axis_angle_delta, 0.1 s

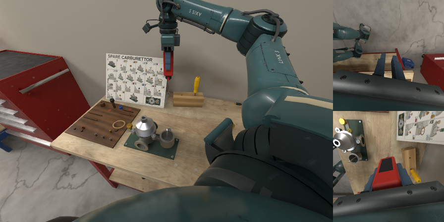R 489 -417 1115, -1 -1 -100, 72 -69 0, 42. L 362 318 1101, 1 -1 -100, 96 29 1, 16. Base. Head -42 42. Camera 92 -55 1330, 55 -49 -68, -66 -75 0

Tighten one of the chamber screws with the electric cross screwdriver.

right position: -0.9 5.0 1.2; rotation: 0.90 0.44 0.02 0.3; gripper: 3.2
left position: 0.0 0.0 0.0
base: 0.0 0.0 0.0
head: 0.1 0.0
